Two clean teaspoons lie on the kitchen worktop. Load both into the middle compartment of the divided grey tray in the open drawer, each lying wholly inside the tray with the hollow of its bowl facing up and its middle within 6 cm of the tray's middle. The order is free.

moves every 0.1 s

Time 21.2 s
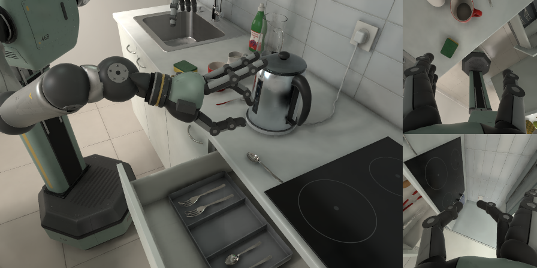C542 R522586360594535503533409526026t500477645i523600631m500521647r477600631e394602380 L484589504500600500469500405126t500576645i523426647m500426647r477426647e431514561

R517511517481502513500e527488521
R515511520482500514500e526486522
R513510523483500514500e523486521
R513511527483499514500e524487524
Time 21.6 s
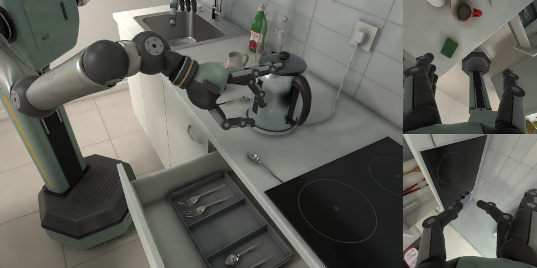C542 R528592368584553491550429549026t500477645i523600631m500521647r477600631e405596389 L484588504500600500469500405126t500576645i523426647m500426647r477426647e431514561

R512510529484499514500e522486524
R511509531486499514500e521485525
R509507531486499513500e520484528
R506506529487500512500e516484525
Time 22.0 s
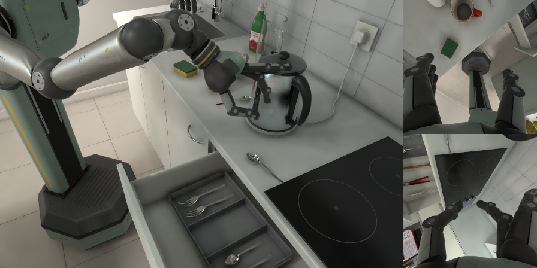C542 R533596381572566480561452563026t500477645i523600631m500521647r477600631e414591400 L484589504500600500469500405126t500576645i523426647m500426647r477426647e431514561

R504503528488500511500e515486524
R502501525489500510500e513487523
R500502521490500509500e511488519
R499499519491500508500e510488518
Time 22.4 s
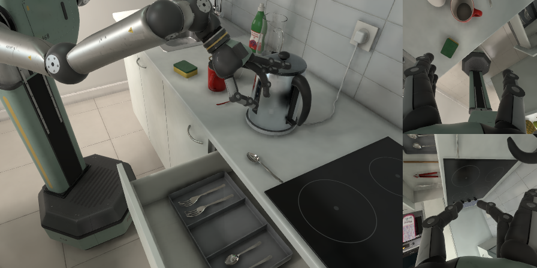C542 R535598391562572469567473570026t500477645i523600631m500521647r477600631e419586409 L484589504500600500469500405126t500576645i523426647m500426647r477426647e431514561

R498499516492501506500
R498498513494501505500
R498498510495500504500
R497498507496500503500
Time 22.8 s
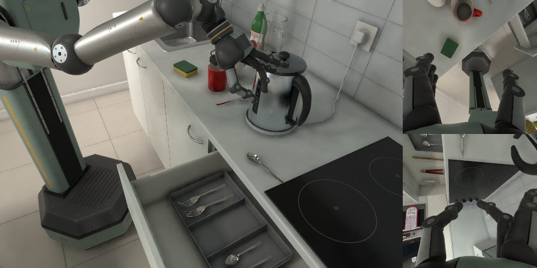C542 R534597396556573462569485571026t500477645i523600631m500521647r477600631e422583414 L484589504500600500469500405126t500576645i523426647m500426647r477426647e431514561

R497499504498500502500
hold
R498499501
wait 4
R497499501
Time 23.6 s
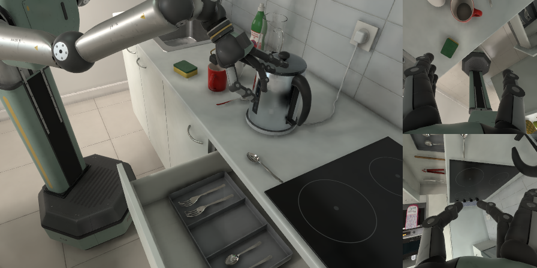C542 R534597396555574461569486571026t500477645i523600631m500521647r477600631e422582415 L484589504500600500469500405126t500576645i523426647m500426647r477426647e431514561

R496498501
hold
hold
hold
R498500501 L499501501
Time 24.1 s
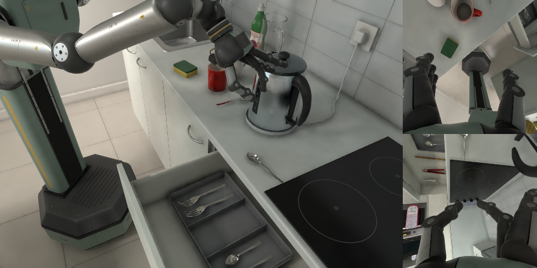C542 R534597396555574461569486571026t500477645i523600631m500521647r477600631e422582415 L484589504500600500469500405126t500576645i523426647m500426647r477426647e431514561

R498504501e500506501 L499505501e502506497
R498510501e500512501 L498510500e501513496
R498516501e500516501 L498515500e501518496
R498520500e500519500 L499520500e502521497
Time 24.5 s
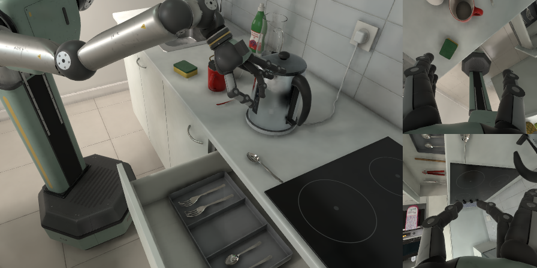C542 R534603397555574461569486571026t500477645i523600631m500521647r477600631e422587415 L484594504500600500469500405126t500576645i523426647m500426647r477426647e431519561

R498525500e500522499 L499525500e504523499
R498524501e500521500 L499524500e504523499
R498521501e500520500 L498521501e503522498
R498516501e500516501 L498517501e501520497
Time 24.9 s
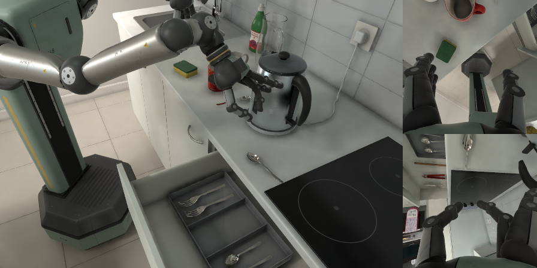C542 R534613397555574461569486571026t500477645i523600631m500521647r477600631e422597415 L484605504500600500469500405126t500576645i523426647m500426647r477426647e432528561

R497518501e500517501 L498518500e501521497
R498519501e500518501 L499519500e502521497
R498519500e500518501 L499519500e502521497
R499516500e500516501 L499517501e501520496
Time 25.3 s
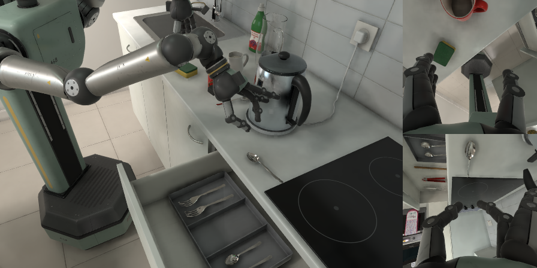C542 R534622397555574461569486571026t500477645i523600631m500521647r477600631e422606415 L484613504500600500469500405126t500576645i523426647m500426647r477426647e432537561

R498518501e500518501 L499518501e501521497
R498519501e500519501 L499519500e502521497
R498518500e500518501 L499519500e502521497
R498517500e500517501 L499518500e501521497
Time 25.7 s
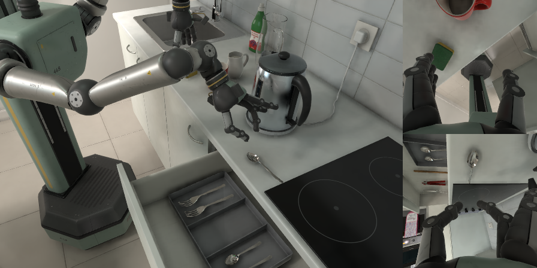C542 R534630396555574461569486571026t500477645i523600631m500521647r477600631e422615415 L484622504500600500469500405126t500576645i523426647m500426647r477426647e432545561

R498519501e500518501 L498519500e501521497
R498520501e500518501 L498519500e502521497
R498518501e500517501 L499518501e502520497
R498518500e500517501 L499518501e502521497
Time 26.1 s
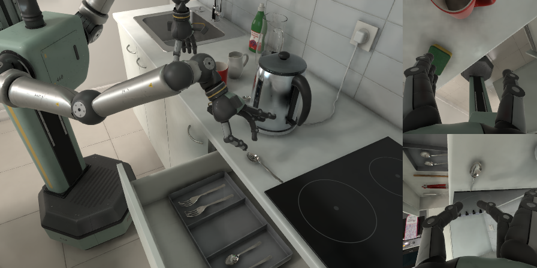C542 R534639397555574461569486571026t500477645i523600631m500521647r477600631e422623415 L484630504500600500469500405126t500576645i523426647m500426647r477426647e432554561

R498517500e500517501 L499518500e501521497
R498513500e501514502 L499514500e499518495
R498508501e501510502 L498509500e498514495
R498503501
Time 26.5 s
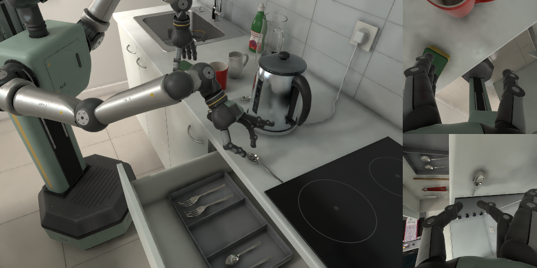C542 R534645397555574461569486571026t500477645i523600631m500521647r477600631e422630415 L484636504500600500469500405126t500576645i523426647m500426647r477426647e431561561

hold
L499499501
hold
hold
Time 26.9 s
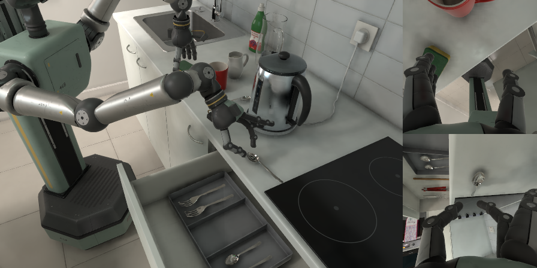C542 R534644397555574461569486571026t500477645i523600631m500521647r477600631e422630415 L484636504500600500469500405126t500576645i523426647m500426647r477426647e431561561

R503504500t500501500i500502498m500499500r500502498
R508508500t500502500m500495499
R512511500501501501500t500501500m500498500
R513512499t500503499m500495498
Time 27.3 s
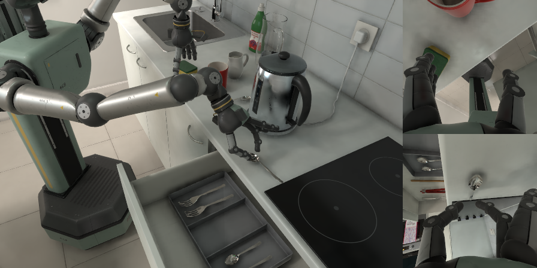C542 R538649396554575461570486570022t500479645i523600632m500518646r477600632e423627418 L484636504500600500469500405126t500576645i523426647m500426647r477426647e431561561

R513513499501500500500t500501500i500504496m500501500r500504496
R513513499501500500500i500503497r500503497
R508513499i500504496r500504496
R503513500500500500500e503499510
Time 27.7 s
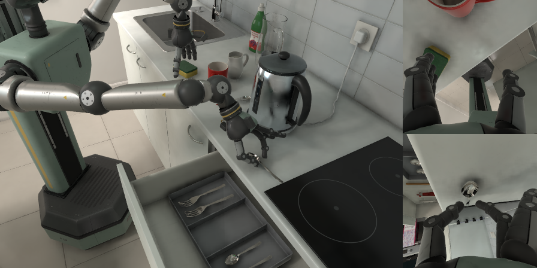C542 R543655396553576462570486570022t500479644i523599632m500519646r477599632e425621424 L484636504500600500469500405126t500576645i523426647m500426647r477426647e431561561

R501511500i500504496r500504496e502509504
R499507500
R497504500
hold
